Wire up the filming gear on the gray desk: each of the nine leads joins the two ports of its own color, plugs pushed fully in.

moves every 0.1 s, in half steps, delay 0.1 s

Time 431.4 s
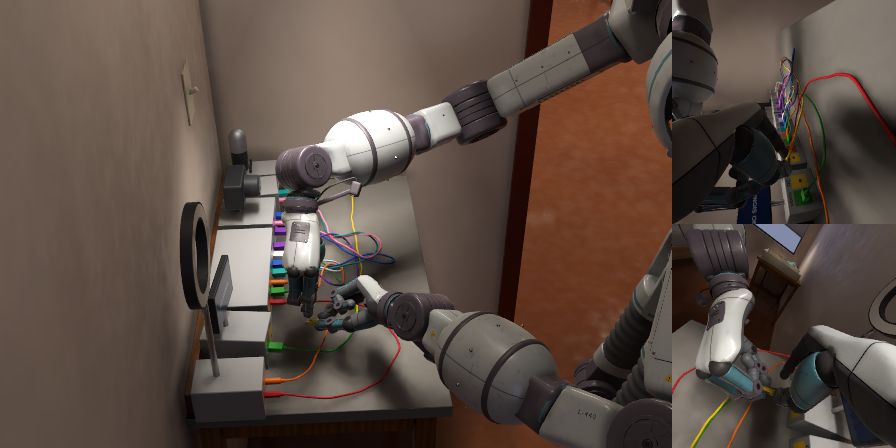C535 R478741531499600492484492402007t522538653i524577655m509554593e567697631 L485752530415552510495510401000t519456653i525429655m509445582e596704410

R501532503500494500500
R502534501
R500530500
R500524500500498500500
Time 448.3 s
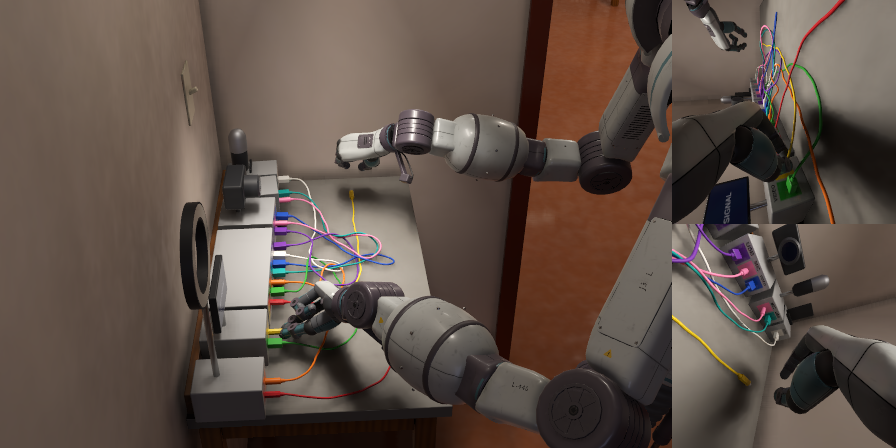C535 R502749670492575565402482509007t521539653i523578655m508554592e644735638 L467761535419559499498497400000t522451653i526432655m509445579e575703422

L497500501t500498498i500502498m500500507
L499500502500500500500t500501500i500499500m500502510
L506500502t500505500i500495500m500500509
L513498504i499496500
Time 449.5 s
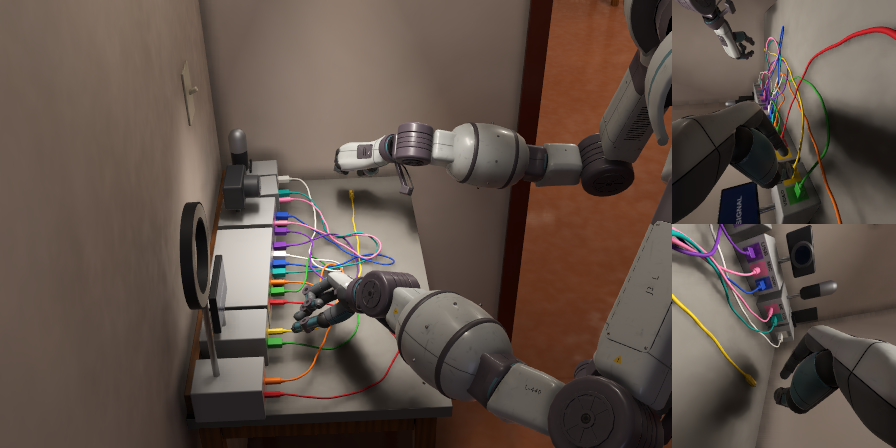C535 R501754667490568572402482503007t521539653i523578655m508554592e646736636 L474755536420560499499497400004t521460653i524425655m509445593e579702418

R499528483517494499500 L509470511502492473500
R499528483518494502500 L506472514503490465500t500501500i499499500
R498526485518494502500 L504472514501490463500i500499500
R498526485516494501500 L502474513503492463500
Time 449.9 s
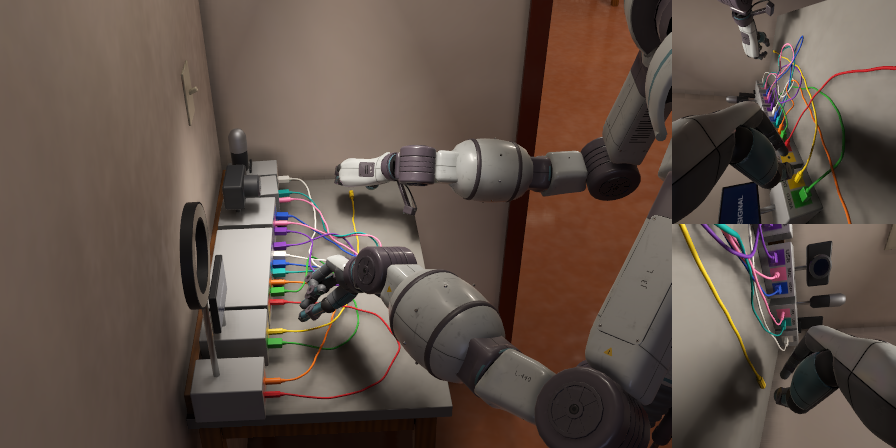C535 R501759664487558580402482497007t521539653i523578655m508554592e648737633 L477749538433574496504498400005t521460653i524424655m509445593e570697420

R499522489510494501500 L500476513503492463500
R500520494506496500500 L496476511503490463500
R500516500 L494474513505490464500
R500516500 L494474513505492464500
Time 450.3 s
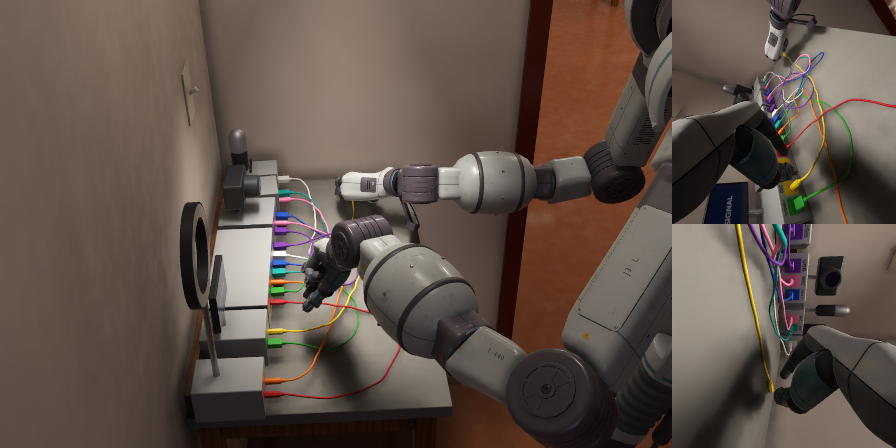C535 R500763662484552584402482493007t521539653i523578655m508554592e649738633 L478745540453588494510498400006t521461653i524423655m509445593e564693422

R500516500 L491476510505492464500
R500512500 L488476511508490463500t500501500i499499500
R500510500 L488478511508490463500
R500510500 L489476509506492466500i500499500
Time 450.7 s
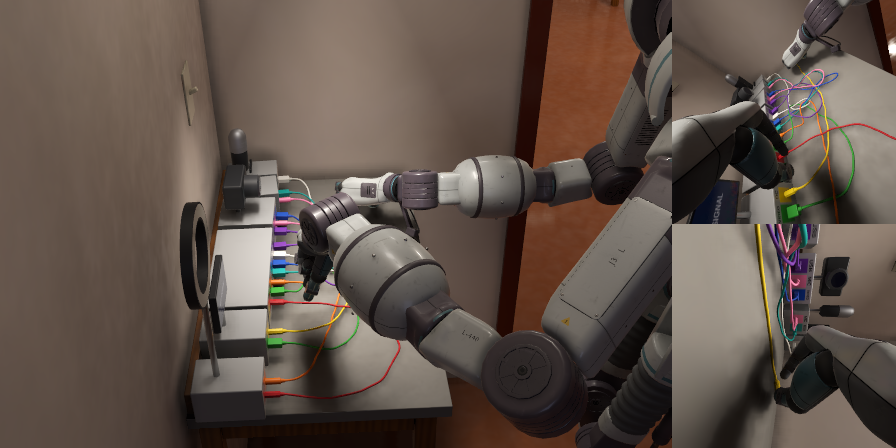C535 R500766662484552584402482493007t521539653i523578655m508554592e649738632 L477741542478597496516499401006t521461653i524423655m509445593e556691428

R500508500 L491480508506494473500
R500508500t501499500 L494488505504496480500
L497496503503498490500
Rt504498501
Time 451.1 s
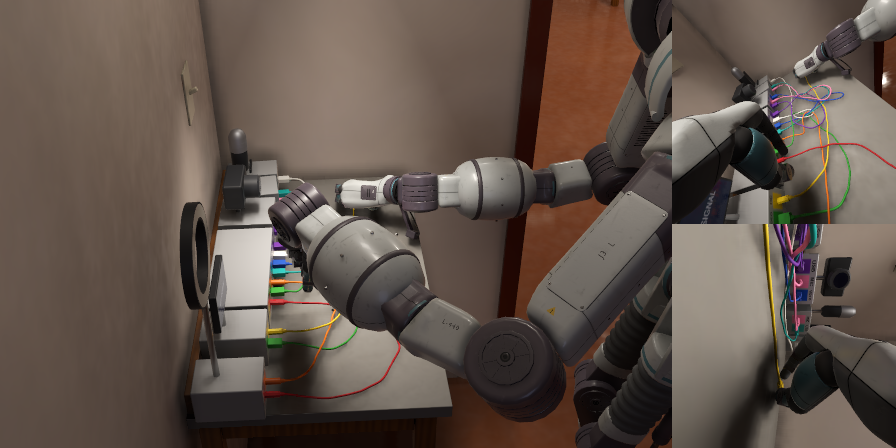C535 R500768662484552584402482493007t519539653i523578655m508554592e649738631 L477737544499600499521500402007t521461653i524422655m509445593e551690433

hold
Rt505498501
Rt506498501
R501504503
Rt505500501i500498500
R501506503t503504501i500495500
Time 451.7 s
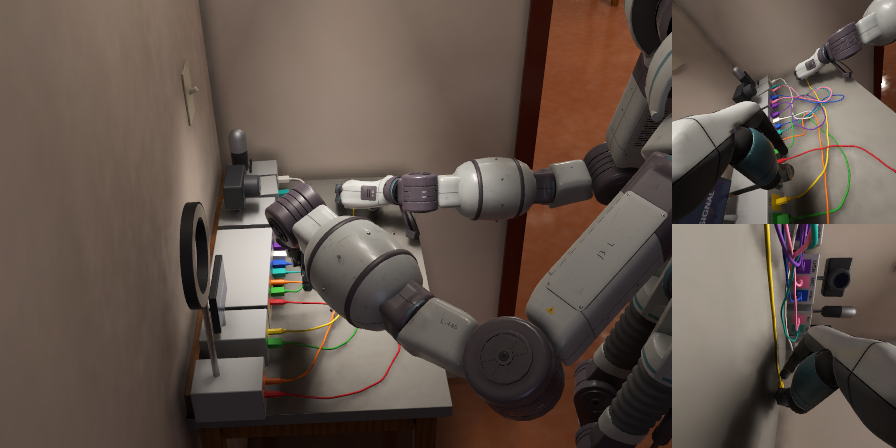C535 R500768662484552584402482492006t519540653i523578655m508554592e649738631 L476737544500600500521500402007t521461653i524422655m509445593e551690433

Rt503504500i501495500
Rt503505500i501494500
Rt504506500i501495500
Ri500494500
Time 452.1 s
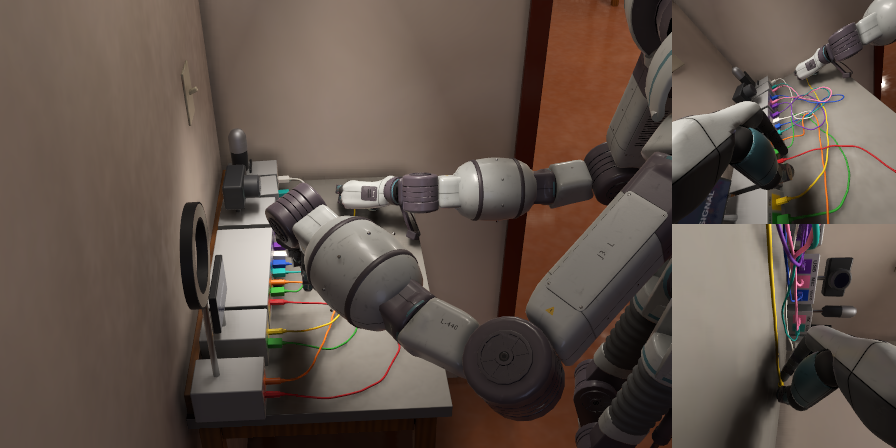C535 R501768662484552584402482493000t518543653i524572655m508554592e649738631 L477737544500600500521500402007t521461653i524422655m509445593e551690433

Rt503502499i500498499
Rt504505498i501495498m500500499
Rt504508498i501492497m500500496
Rt504510498i502490497
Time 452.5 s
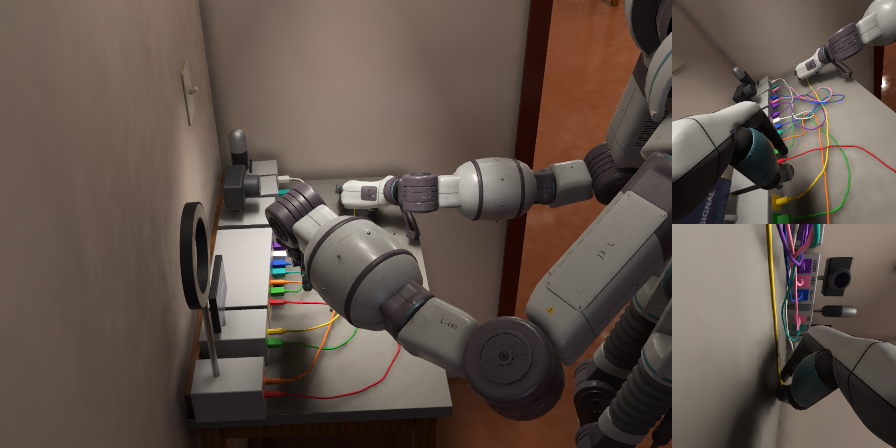C535 R501768662484552584402482493000t518544653i524571655m508554592e649738631 L476737544500600500521500402007t521461653i524422655m509445593e551690433

Rm500500496
Rt504510497m500500496
Ri501490497m500500496
Rm500500496
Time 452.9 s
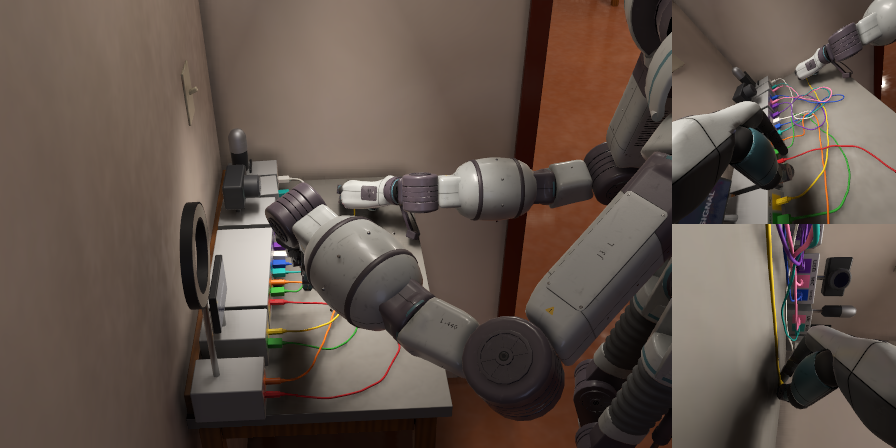C535 R500768662484552584402482493000t518546653i525570655m508555586e649738631 L476737544500600500521500402007t521461653i524422655m509445593e551690433

hold
R500502500m500500496
R500496500
R500490500m500500497
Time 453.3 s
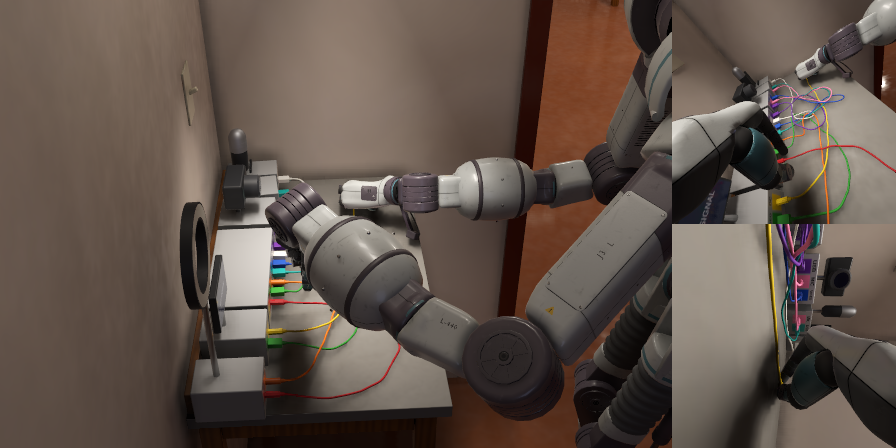C535 R500768662484552584402482492000t518546653i524570655m508555582e649738631 L476737544500600500521500402007t521461653i524422655m509445593e551690433

R499482502t503507499i501493498m500501498
R499478502t503505499i501495498m500501500
R503482499t502505499i501495499m500500502
R503488497500498500500m500499503
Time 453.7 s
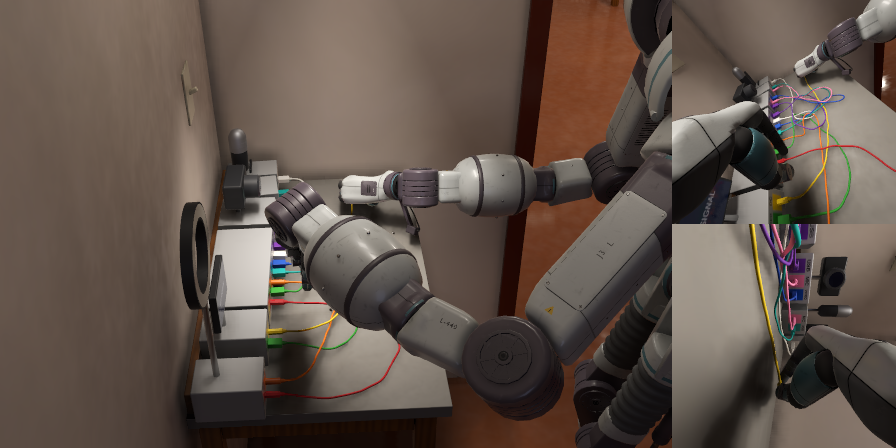C535 R500764662484552584402482493000t520545653i525569655m509556580e649738632 L476736544500600500521500402007t521461653i524422655m509445593e551690433

R508486494498496499500 L500500500
R514480490497494497500t501504499i500497499m500500502
R522474482495490494500t501504499i500497499m500500501e525488533
R533472475492486493500t501505499i501496499m500501499
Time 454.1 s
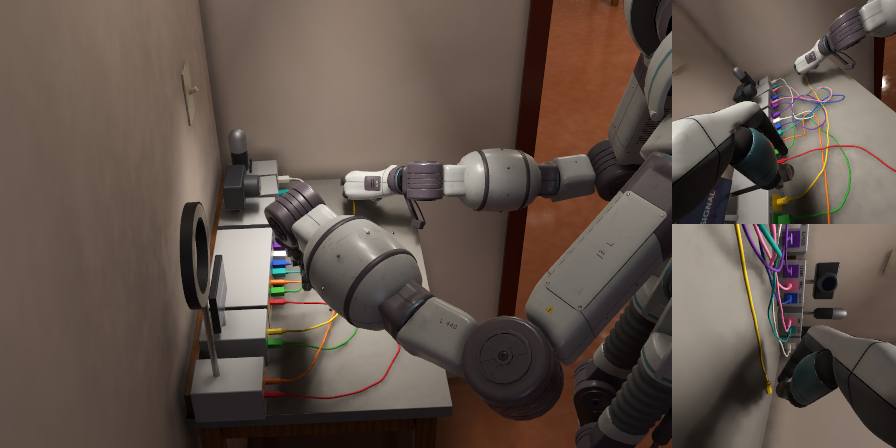C535 R503761660482554582402483489000t521549652i525566654m508555583e651737634 L476736544500600500521500402007t521461653i524422655m509445593e551690433

R541470469487484489500t501505498i501495498m500501497
R546470460484482484500t501506498i501493498
R549468457485482483500t501507498i501493497m500500498
R548470454485482483500t501504499i501496499m500501497
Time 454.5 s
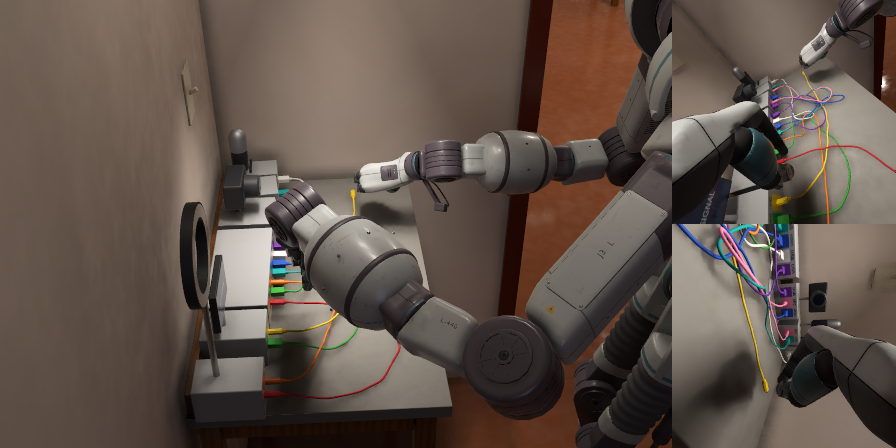C535 R511754653477563574403490478000t521549652i525565654m509556580e659733643 L476736544500600500521500402007t521461653i524422655m509445593e551690433

R545472451485480483500t500501500i500499500m500500499
R541474444487478481500i500499500m500499503
R535476436489474482500m500499505
R529476429491472482500m500499504
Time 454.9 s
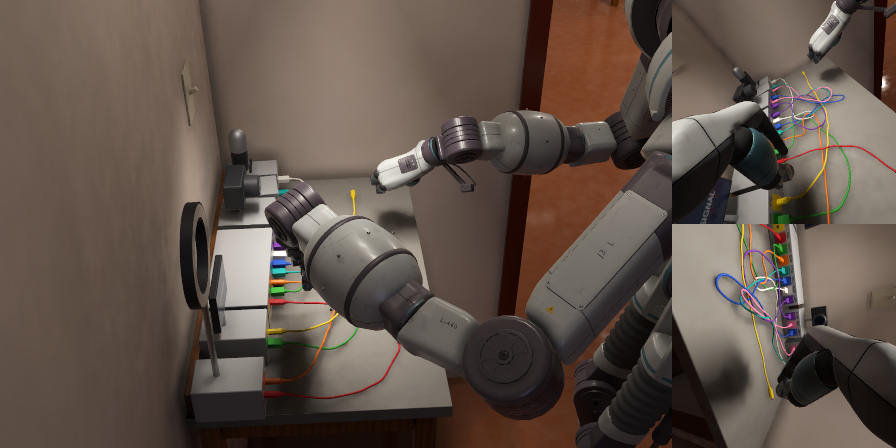C535 R521749641474572564407499464000t521549653i525566655m509555581e664728653 L476736544500600500521500402007t521461653i524422655m509445593e551690433

R526478424493472481500m500500503
R525480422495472482500
R519482420497472484500m500500501
R511484419498470487500
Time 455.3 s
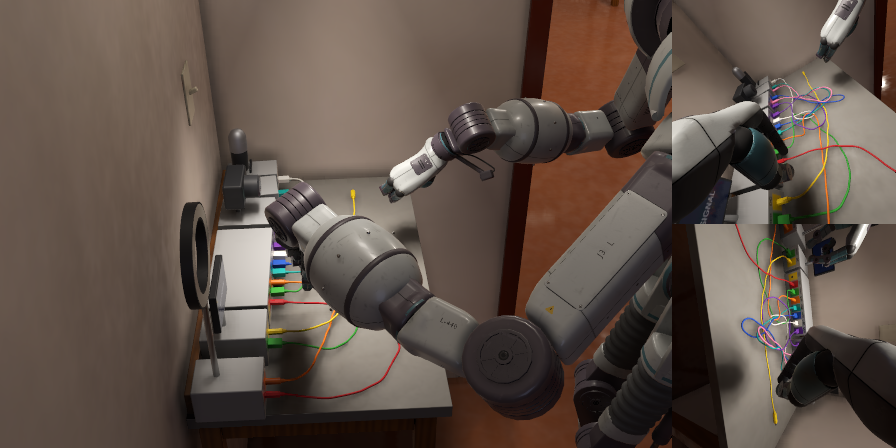C535 R526744624470577556417508445000t521548653i525566655m508555585e661724660 L476736544500600500521500402007t521461653i524422655m509445593e551690433

R497488422499470491500
R487494422502470494500
R477498421503468499500
R468498423501468503500
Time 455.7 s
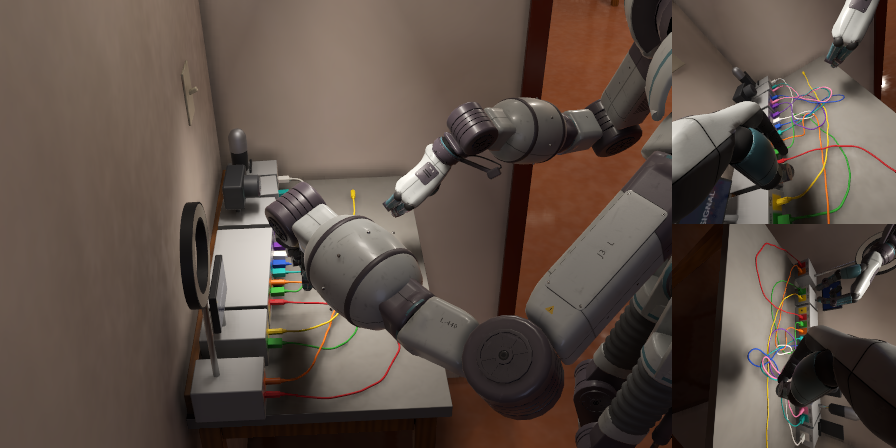C535 R525742607463578550432513428000t521548653i525566655m509555585e653724661 L476736544500600500521500402007t521461653i524422655m509445593e551690433

R466500422501468503500
R465502424503468505500
R466502427502468507500
R466502427500468506500
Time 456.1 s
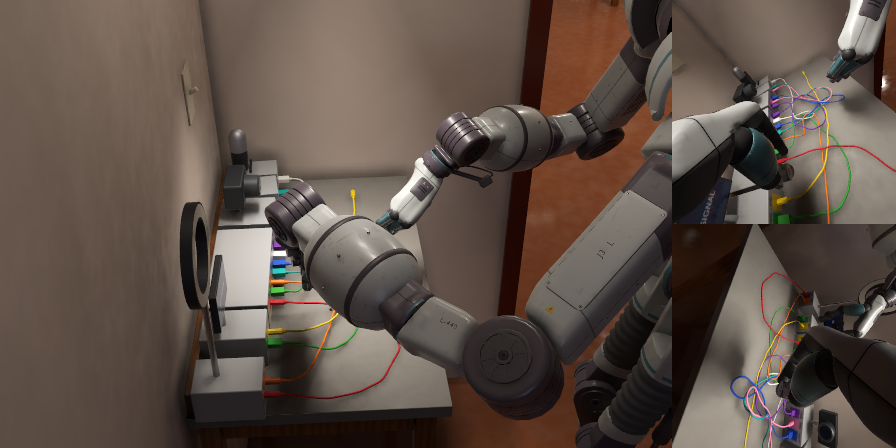C535 R517742591450576542450514415000t521548653i525566655m509555585e642724659 L476736544500600500521500402007t521461653i524422655m509445593e551690433

R463504430498470508500
R462508436497472510500
R461512444496474513500 L500502500
R459514449493476515500i500498499 L499502502
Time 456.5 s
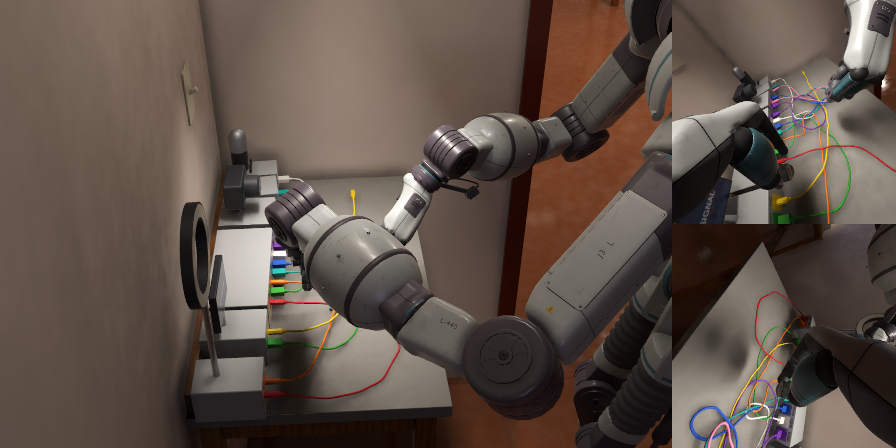C535 R509743576437572530468511406000t521549653i525566655m509555585e632724657 L476737544500600500521500402007t521461653i524422655m509445593e551690433

R458516453491478516500 L501504504502502501500
R457518455488478517500 L500504508504502501500
R457518457488480517500 L500506508506504500500
R457518457488480517500 L500506508506504500500
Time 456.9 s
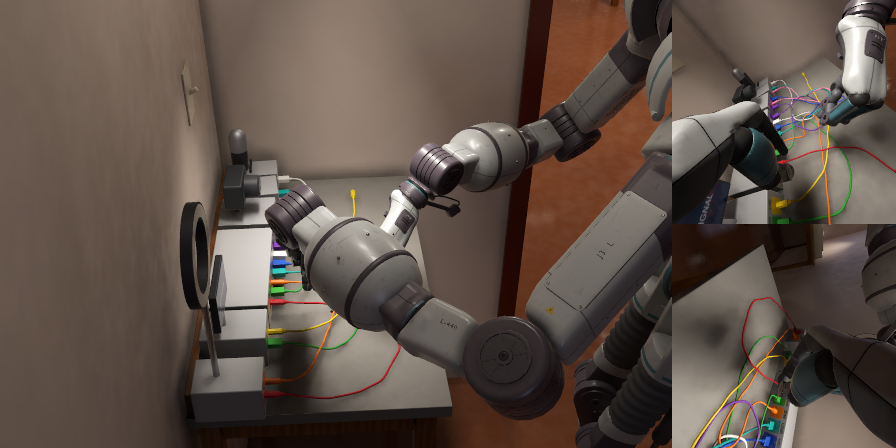C535 R499746565426565515483503401000t521549653i525566654m509555585e627723656 L476737546499600502520502402007t521461653i524422655m509445593e552690434

R457518457489480515500e466490502 L500508508504504501500
R457518457489480515500 L500508508504504501500
R460518460488482513500 L500508508506504502500
R466512468488486511500 L500504506
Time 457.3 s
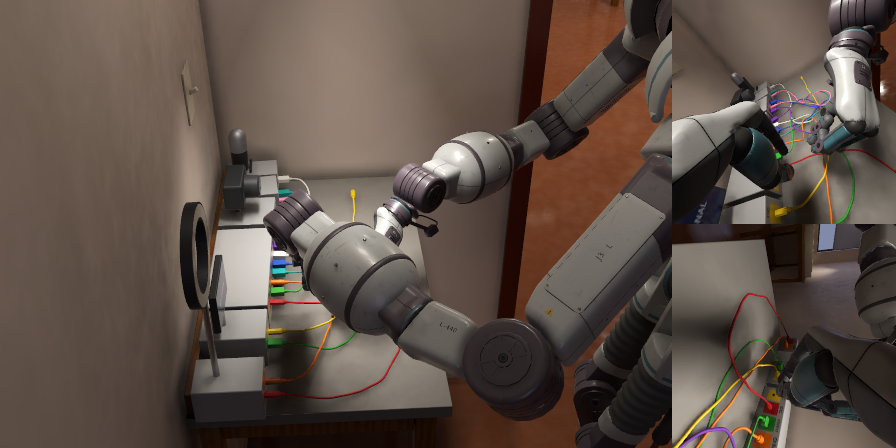C535 R490750555418557499497494400000t521549653i525566654m509555585e620721656 L476739548499600506517506402007t521461653i524422655m509445593e552692435

R476510478491490508500 L503506505503502499500
R485506487496492505500 L503504505503502499500
R492502493497496503500
R496500499
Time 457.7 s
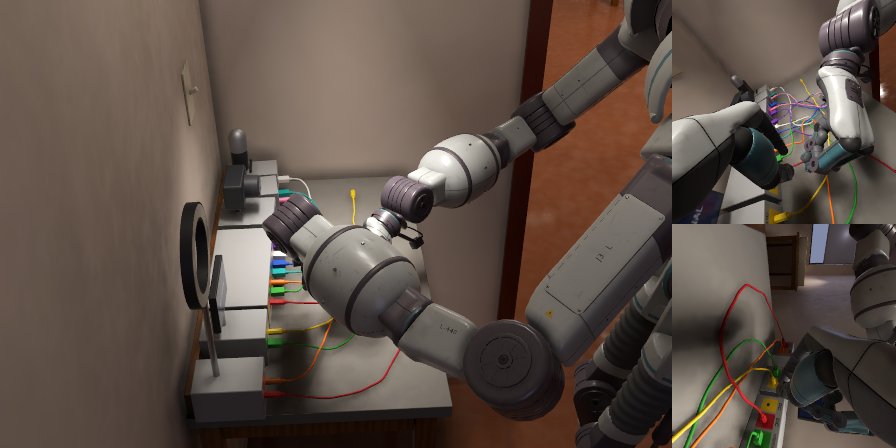C535 R485751550416553491504489401000t521549653i525566654m509555585e612717657 L476740549499600508515508401007t521461653i524422655m509445593e552693436

hold
hold
R505494518501506498500
R506486540501516496500m500500501
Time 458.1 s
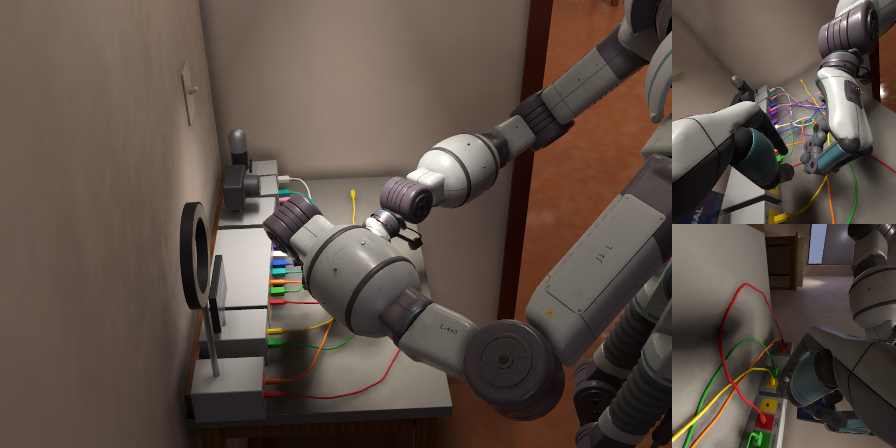C535 R485751550415553491504489401000t521549653i525566654m509555585e611716658 L476740549499600508515508401007t521461653i524422655m509445593e552693436

R511482564499526496500t501501500i500499500m500500502
R514478582497534495500t501499500i500502500m500500505
R515480593498538493500t500497500i499504500m500500507e590550459 L500500500
R512480594498540493500t500498500e582546452
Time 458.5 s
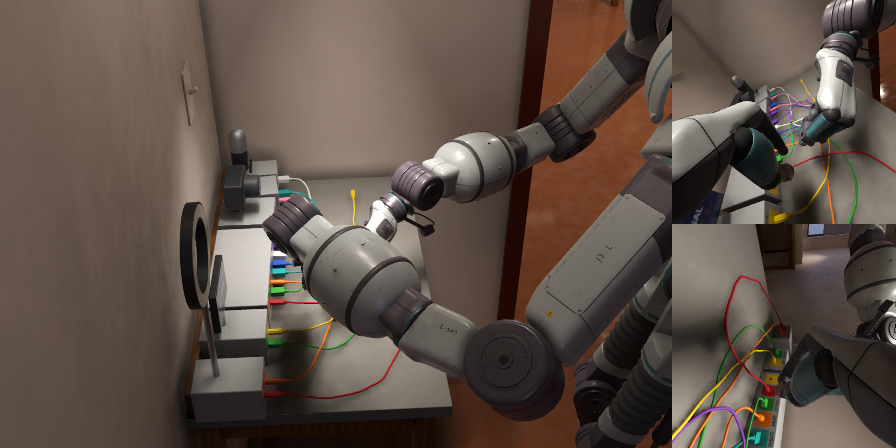C535 R488747565418556506484487402000t521548653i525567655m508555589e624723655 L476740549499600508515508401007t521461653i524422655m509445593e552693436

R512484594498540493500t500497501i499504501m500500503e571540453
R512486596498540493500
R512488594495540494500i500502500
R510486595495542496500
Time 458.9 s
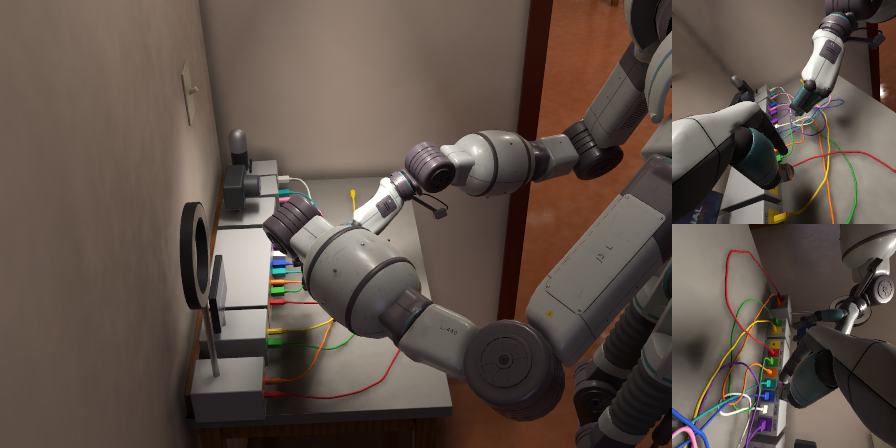C535 R490744586425561526457487411000t521545654i524572655m508554593e639731647 L476740549499600508515508401007t521461653i524422655m509445593e552693436

R512492596495542494500t500499500i500502500
R512496594495540494500i500501500
R510500595497540497500t500498500i499501500e528522444
R510502595497540497500e523522440
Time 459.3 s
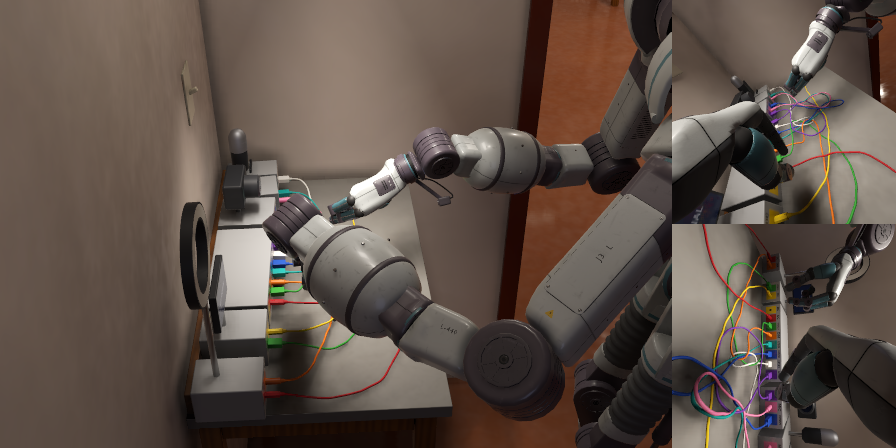C535 R493742607438565543433485427000t521544654i524573655m508554593e647735639 L476740549499600508515508401007t521461653i524422655m509445593e552693436

R510504595495540496500t501498500i500502500e515520444
R512508596495540496500t501500500i500501500e508516448
R511512598494540498500t500498500i500502500e504514449
R509514597494540498500t500499500i500501500e497512449
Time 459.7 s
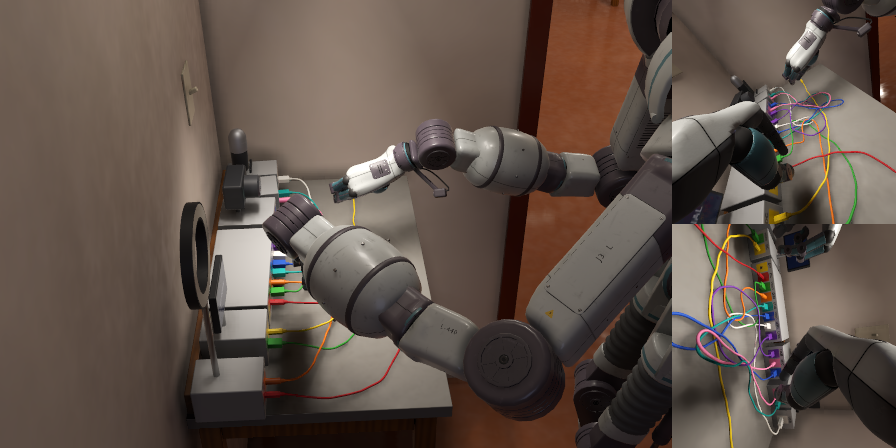C535 R496744629453569555415484449002t522542654i524574655m508554593e651739629 L476740549499600508515508401007t521461653i524422655m509445593e552693436

R511522598492540498500t500498500i500502500e492510458
R509522597494538498500i500501500e490502493
R511524600494538498500t500498500i500502500e485500500
R509522597494538500500t500499500i500501500e484500499
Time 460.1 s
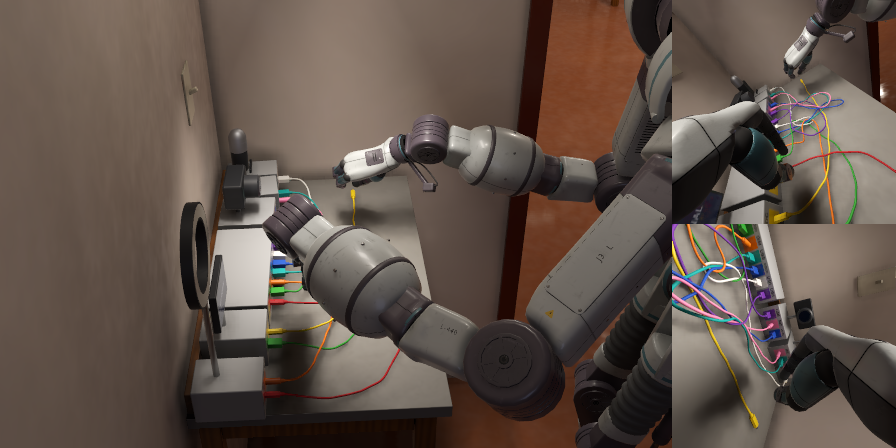C535 R499748650471573562405483475005t521540654i524576655m508554593e650740623 L476740549499600508515508401007t521461653i524422655m509445593e552693436

R507522578496532501500t500499500i499502500e485500495
R505518556497522501500
R502510528497512501500
R501506509
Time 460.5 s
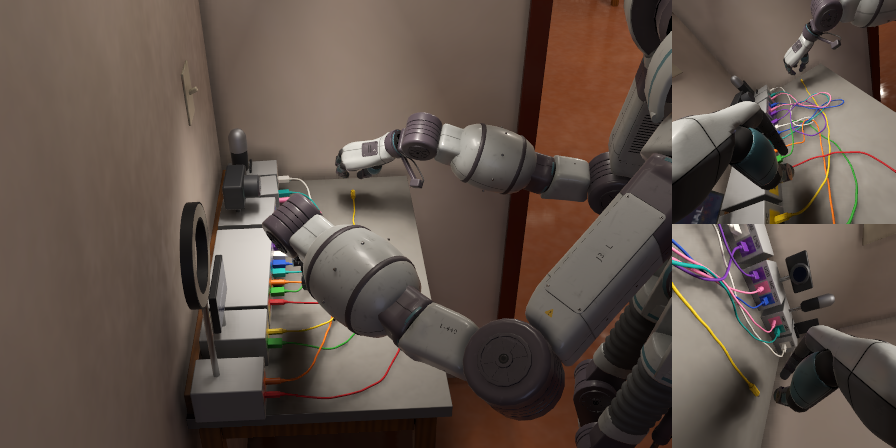C535 R501752665483576563402482496007t521539654i523578655m509555593e647740623 L476740549499600508515508401007t521461653i524422655m509445593e552693436

hold
hold
R499510497511502499500e506498508
R497524495521502500500e511498512
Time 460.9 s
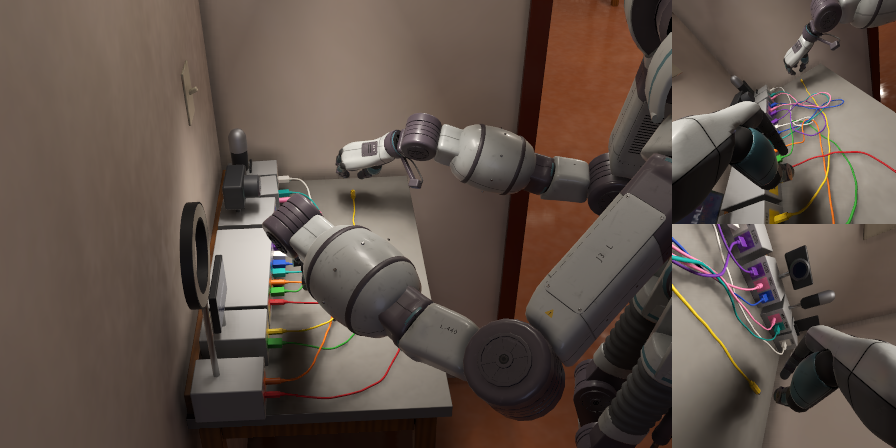C535 R501753665484575564402482497007t521539654i523578655m509555593e646740622 L476740549499600508515508401007t521461653i524422655m509445593e552693436

R498536493531504501500e513504493
R499542491535504503500e510504488
R497540491531502501500e507500498
R497536495525502501500e503500497
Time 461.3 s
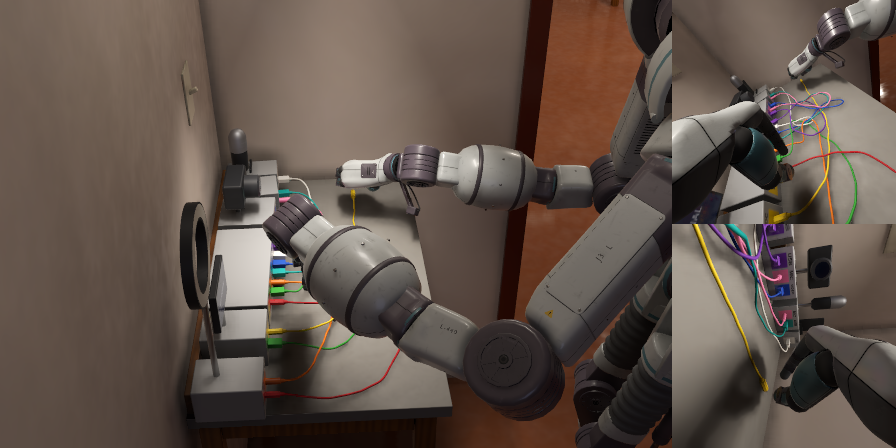C535 R501760665485559579402482496007t521539654i523578655m509555593e649741622 L476740549499600508515508401007t521461653i524422655m509445593e552693436

R501534498
R503528499504500499500
R500518500
R501518498
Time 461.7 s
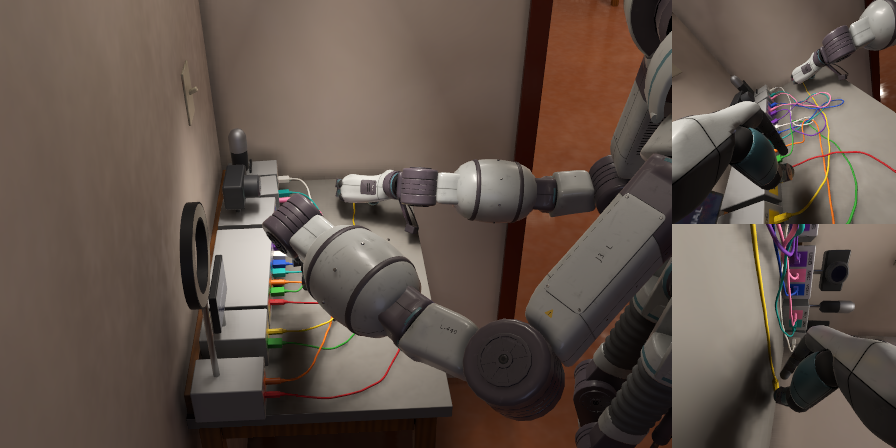C535 R501766665486552584402482495007t521539654i523578655m509555593e649741621 L476740549499600508515508401007t521461653i524422655m509445593e552693436

R501516498
R500512500
Rt503499500
hold
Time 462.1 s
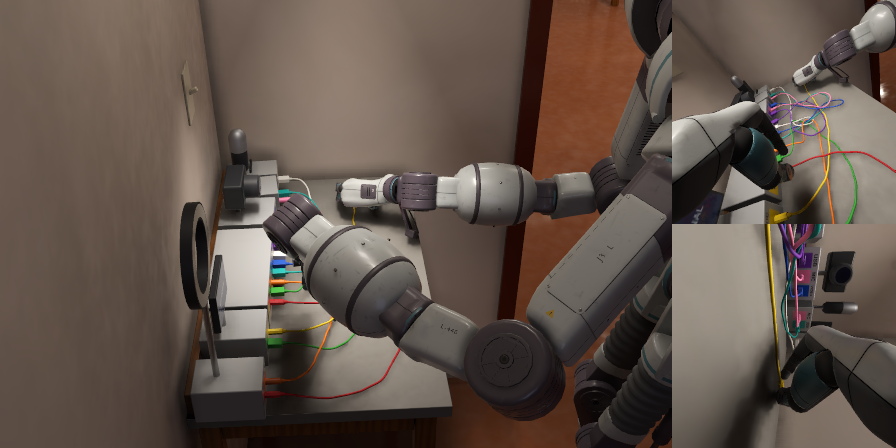C535 R501768664486552584402482495006t517540653i523578655m509555593e649741620 L476740549499600508515508401007t521461653i524422655m509445593e552693436

Rt506498500
Rt507498500
Rt506501501i500498500
Rt505503501i501495500
R499504502499500502500t504503501i501495500
Rt504505500i501495500
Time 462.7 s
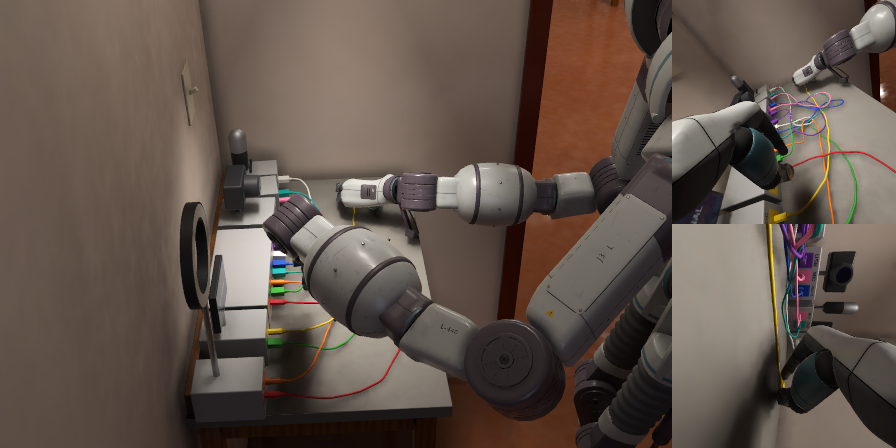C535 R501768664486552584402483495005t517540653i524576655m509555593e649741620 L476740549499600508515508401007t521461653i524422655m509445593e552693436

Rt504506500i500495500
Rt504506500i500495500
Rt504501500i500498500
Rt504504499i501495498m500500499
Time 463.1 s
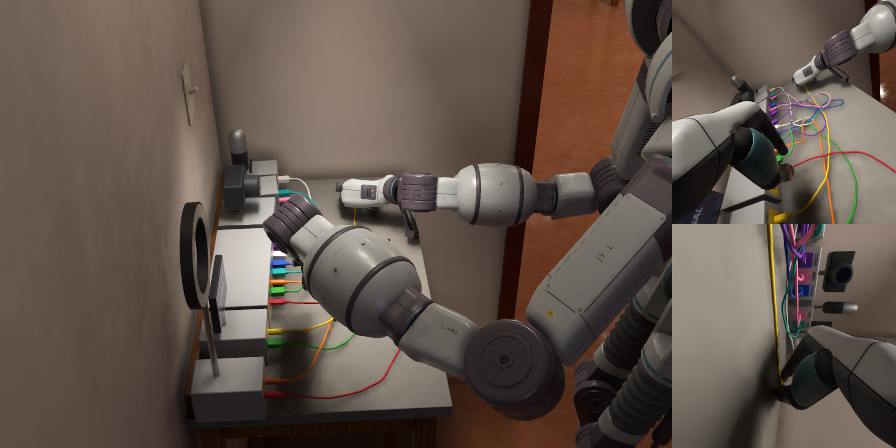C535 R501768664486552584402482495000t517543654i524571656m509555593e649741620 L476740549499600508515508401007t521461653i524422655m509445593e552693436

Rt504508498i501492497m500500496
Rt505511497i502490496
Rm500500496
Ri502490497m500500496
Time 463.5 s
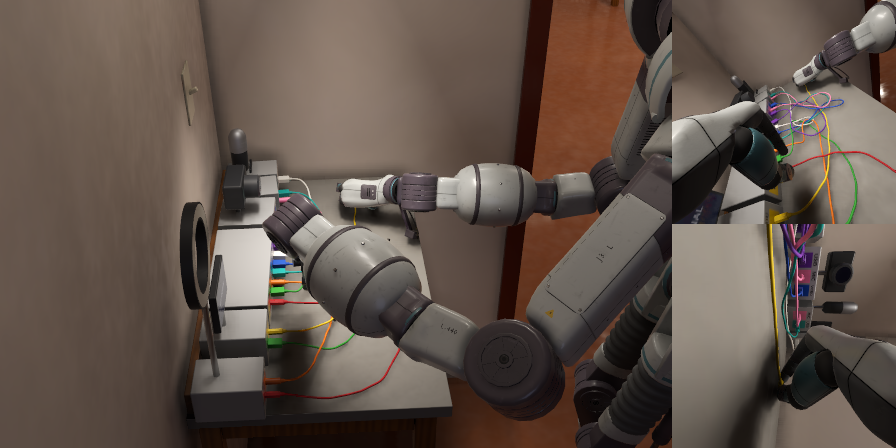C535 R501768664486552584402482495000t518545653i524570655m509555589e649741620 L476740549499600508515508401007t521461653i524422655m509445593e552693436

Rm500500496
Rm500500496
hold
Rm500500496
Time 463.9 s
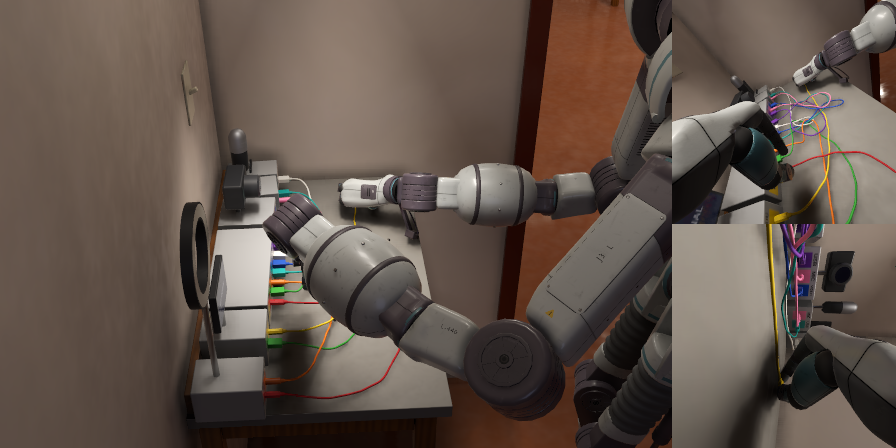C535 R501768664486552584402482495000t518545653i525570655m509555585e649741620 L476740549499600508515508401007t521461653i524422655m509445593e552693436

R500500500
R500494500m500500496
R500488500
R501482498t503508498i501491497m500501498
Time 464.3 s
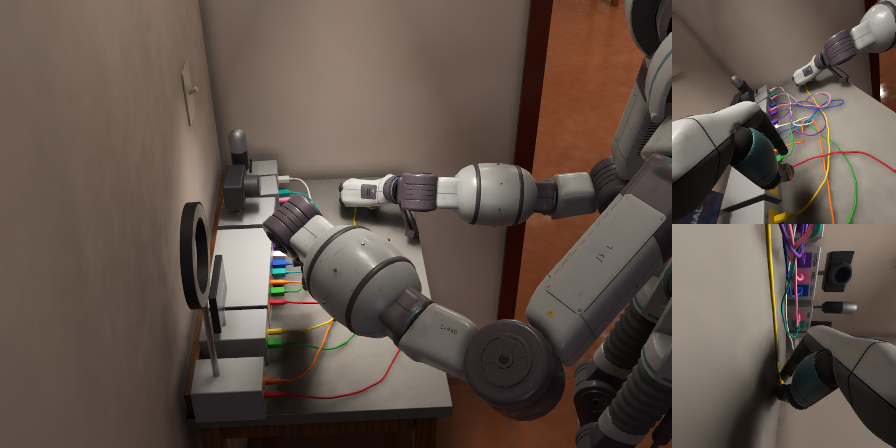C535 R501768664486552584402482495000t519545653i525570655m509555580e649741620 L476740549499600508515508401007t521461653i524422655m509445593e552693436

R501478496t502505499i500494499m500501500
R500476492t502504499i500495499m500500502
R499474491m500499503
R500478492m500499503
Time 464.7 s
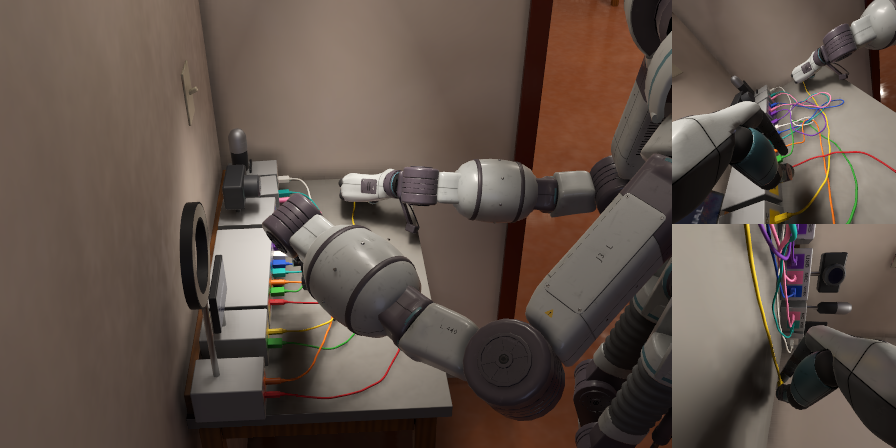C535 R501763663486552584402482495000t519544653i524570656m509556579e649741620 L476740549499600508515508401007t521461653i524422655m509445593e552693436

R502488494m500500503
hold
hold
hold
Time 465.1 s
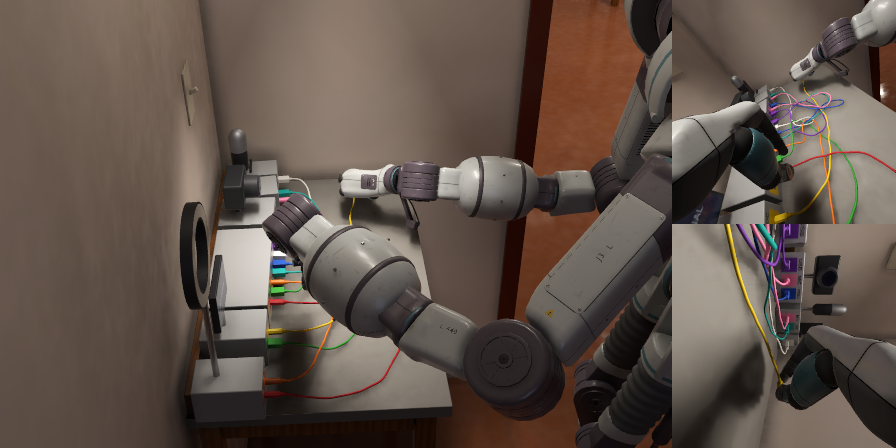C535 R501760662486552584402482495000t519543653i524570656m509555583e649741620 L476740549499600508515508401007t521461653i524422655m509445593e552693436

R503498497498498499500t501506498
R509494492497496497500
R517490485495492496500
R524484478493488496500
R529480474492486493500
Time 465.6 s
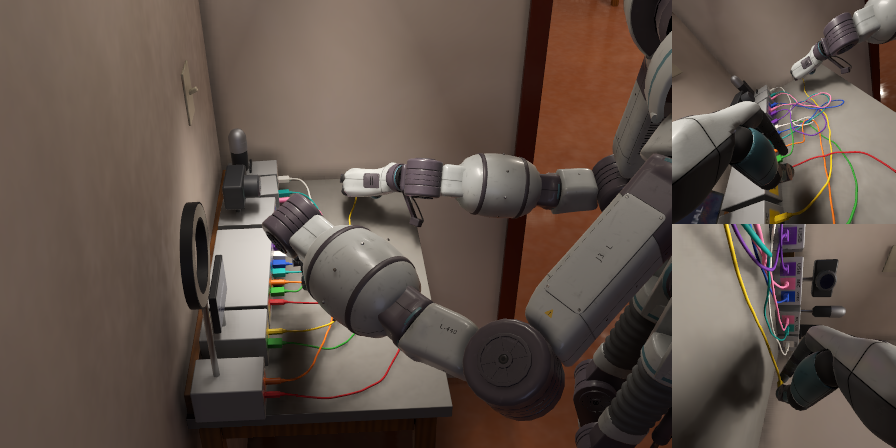C535 R504759660483555582402483491000t519544653i524570656m509555584e653740623 L476740549499600508515508401007t521461653i524422655m509445593e552693436

R534478471490486491500t500506499
R535478469488484490500t500507499i501494498m500500499
R535478469488484490500t501508498i502493497m500500498
R534478467490482491500t502509498i502492497m500500497
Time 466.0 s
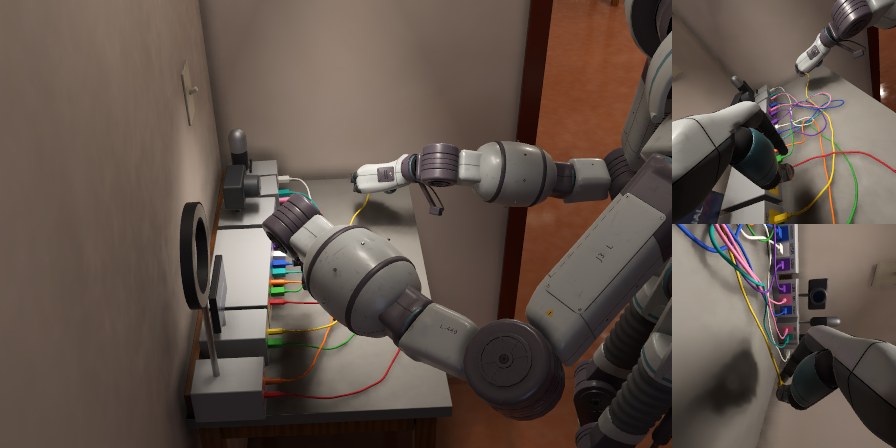C535 R510755654478561577402488482000t518544653i524570655m509555583e659739629 L476740549499600508515508401007t521461653i524422655m509445593e552693436

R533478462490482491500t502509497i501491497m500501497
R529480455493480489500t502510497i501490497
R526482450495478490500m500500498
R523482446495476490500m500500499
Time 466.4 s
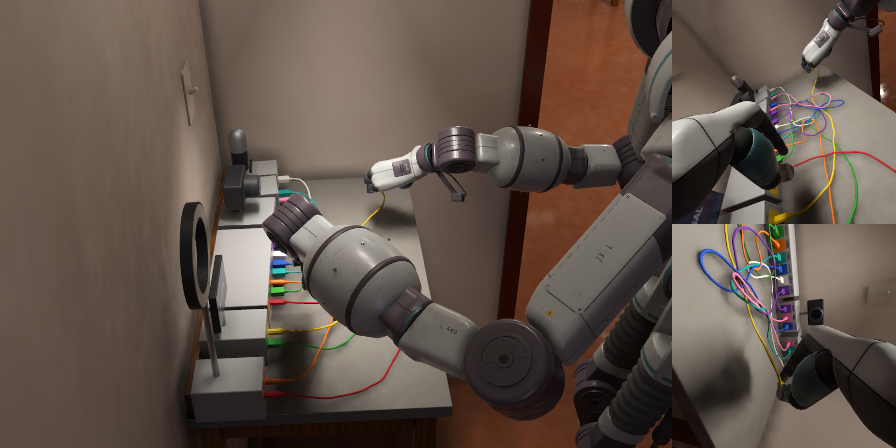C535 R516750645472567569405493469000t518544653i525569655m509556580e665735638 L476740549499600508515508401007t521461653i524422655m509445593e552693436

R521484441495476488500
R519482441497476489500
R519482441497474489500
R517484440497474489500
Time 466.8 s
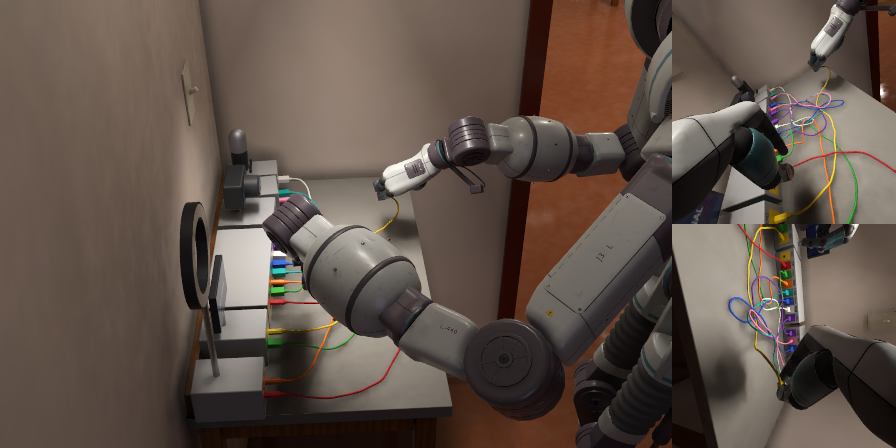C535 R521747632466570562412499453000t518545653i525569655m509556579e667732646 L476740549499600508515508401007t521461653i524422655m509445593e552693436

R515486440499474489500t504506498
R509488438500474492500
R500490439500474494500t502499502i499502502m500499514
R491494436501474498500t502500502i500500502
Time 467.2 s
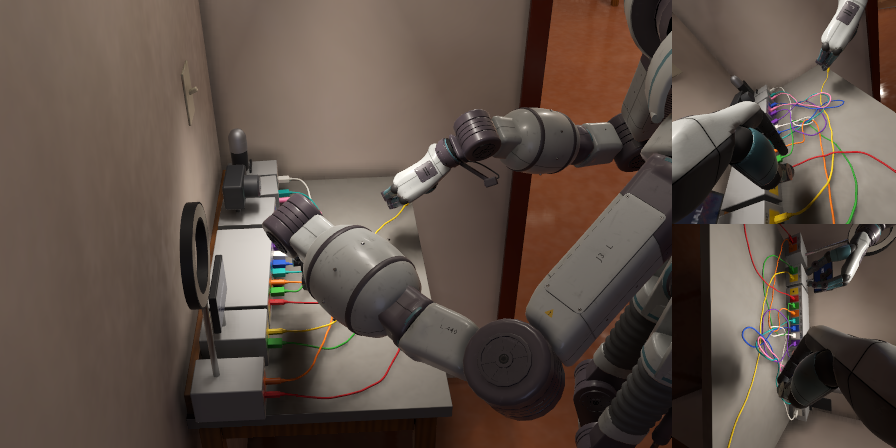C535 R524744619459573555423505436000t520549652i526564654m509556579e664729652 L476740549499600508515508401007t521461653i524422655m509445593e552693436

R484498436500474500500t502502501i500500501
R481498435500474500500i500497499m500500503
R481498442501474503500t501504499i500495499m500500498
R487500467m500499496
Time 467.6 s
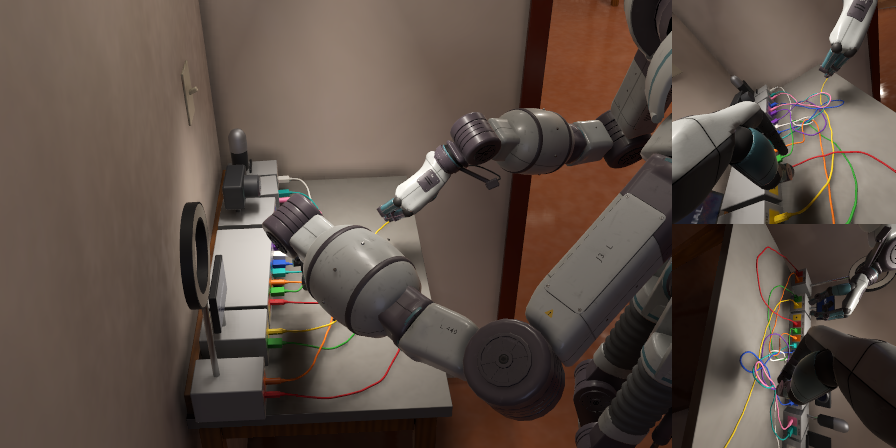C535 R521743605450573547436507423000t520549654i525566655m509555593e657728655 L476740549499600508515508401007t521461653i524422655m509445593e552693436

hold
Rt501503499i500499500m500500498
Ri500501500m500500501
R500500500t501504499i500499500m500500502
